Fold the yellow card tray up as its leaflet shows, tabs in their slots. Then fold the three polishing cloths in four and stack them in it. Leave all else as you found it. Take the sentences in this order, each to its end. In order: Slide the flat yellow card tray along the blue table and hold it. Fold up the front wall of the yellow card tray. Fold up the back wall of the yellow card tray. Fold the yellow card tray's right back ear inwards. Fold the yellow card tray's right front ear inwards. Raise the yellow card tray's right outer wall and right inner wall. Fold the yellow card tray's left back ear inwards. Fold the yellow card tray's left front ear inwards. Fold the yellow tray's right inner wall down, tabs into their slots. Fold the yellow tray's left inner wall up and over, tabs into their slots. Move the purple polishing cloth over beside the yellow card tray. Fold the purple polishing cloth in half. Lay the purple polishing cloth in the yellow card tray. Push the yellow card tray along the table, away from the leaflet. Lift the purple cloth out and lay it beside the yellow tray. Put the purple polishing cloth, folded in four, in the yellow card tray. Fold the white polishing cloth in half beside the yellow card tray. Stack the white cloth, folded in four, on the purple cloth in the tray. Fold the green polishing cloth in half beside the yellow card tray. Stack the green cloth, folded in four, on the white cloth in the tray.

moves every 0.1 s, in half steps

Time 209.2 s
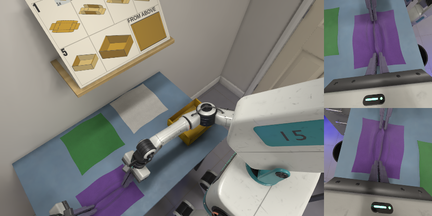C557 R460741298460586467436500577004e551682360 L430742273539586533564500424010e468675213

R502510504502500499495 L497508499500500500495
L499508498500500500495
hold
R501510502501500497500
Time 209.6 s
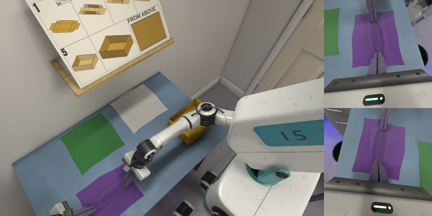C557 R460741298460585467436500577002e551683360 L430742273539586534564501424002e468675213

L497508499
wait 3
L499506498
hold
L497508499
R500508504
hold
hold
R502510504
hold
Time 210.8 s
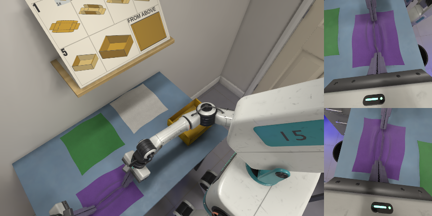C557 R460741298460585467436500577002e551683360 L430742273539586534564500423002e468675213

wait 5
R500512504
hold
hold
R502510504
hold
hold
hold
R500512504 L499506498
hold
L497508499
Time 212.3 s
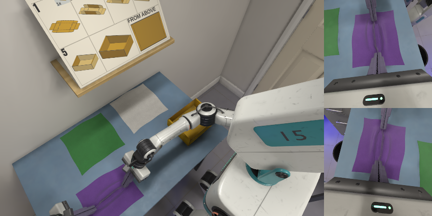C557 R460741298460585467436500577002e551683360 L430742273539586534564501424002e468675213

hold
R502510504
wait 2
R500512504
hold
L499506498
hold
L497508499
R502510504
hold
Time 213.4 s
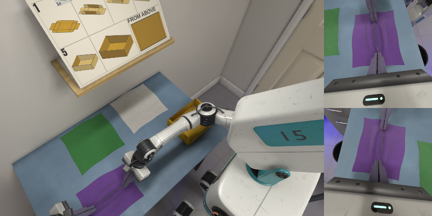C557 R460741298460585467436500577002e551683360 L430742273539586534564500423002e468675213

L499506498
R500512504
hold
hold
R502510504
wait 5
R500512504
hold
L497508499
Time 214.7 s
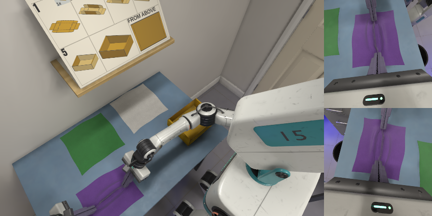C557 R460741298460585467436500577002e551683360 L430742273539586534564501424002e468675213

hold
hold
R500500504 L497496497497500499500
R501488506 L497484497
R502476506 L497472499
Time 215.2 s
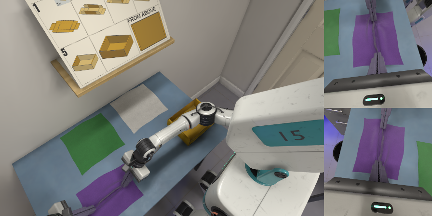C557 R460740299461586467436500577002e551682360 L429739273540586533564499423002e467674214

R503468503 L499466498
R501464502 L498464496
R501462502 L497462497
R501460502 L497460497
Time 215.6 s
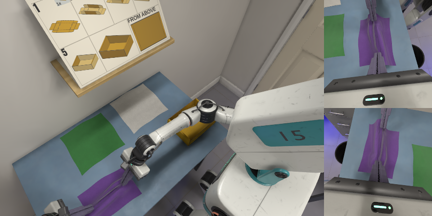C557 R460732299460586467436500577002e550678361 L429731273540586533564499424002e467672213

R501460502 L499458498
R502460504 L499458498
R502458504 L499458498
R503460507 L501460502
